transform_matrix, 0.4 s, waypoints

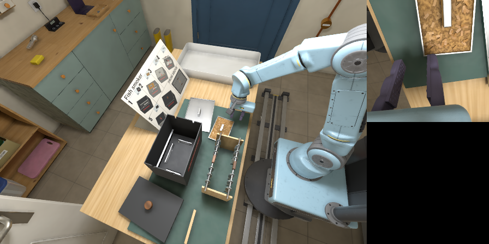R 443 -73 97, 1 32 -95, 100 -2 0, 32. Camera 464 389 785, 25 -45 -86, -94 -34 -9
matrix: 0.015 1.000 0.010 0.443 0.948 -0.017 0.316 -0.073 0.316 0.005 -0.949 0.097; gripper: 0.032

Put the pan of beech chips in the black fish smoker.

matrix: 0.094 0.995 0.034 0.482 0.944 -0.100 0.313 -0.032 0.315 0.003 -0.949 0.072
